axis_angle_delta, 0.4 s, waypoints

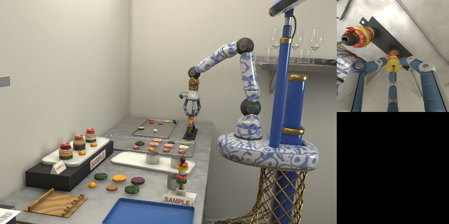R 392 -81 126, -1 0 -100, 23 -97 0, 33, tips 0 -23 147, 22 13 147, -21 12 147. Base. Camera 233 1734 498, 16 -97 -20, -98 -17 4

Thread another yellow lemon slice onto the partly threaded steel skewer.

position: 0.0 0.0 -0.4; rotation: -0.23 -0.45 0.87 0.5; gripper: 3.9; thumb: 0.0 -0.3 0.0; index: 0.3 0.1 0.0; middle: -0.3 0.2 0.0
base: 0.0 -0.1 0.0
